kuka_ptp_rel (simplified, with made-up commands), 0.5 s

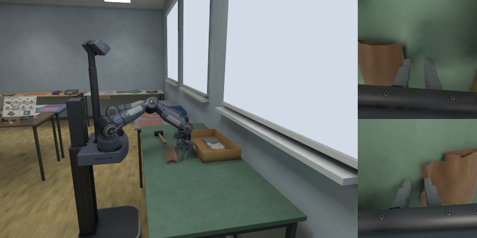R joints -31 83 -63 65 -132 -70 73, 570 -148 23, -17 2 -99, -98 5 17, 24. L joints 3 78 34 54 -53 77 -57, 583 68 23, -18 1 -98, 98 -6 -18, 24. Torso joints 596. Base. Camera 260 -1587 688, 19 95 -25, 98 -19 0

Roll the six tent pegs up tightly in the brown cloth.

R: PTP_REL {A1 -0.03, A2 0.28, A3 -0.38, A4 -0.76, A5 1.06, A6 3.07, A7 0.10}
L: PTP_REL {A1 -0.46, A2 -0.34, A3 -0.68, A4 0.00, A5 -1.60, A6 -3.35, A7 0.55}
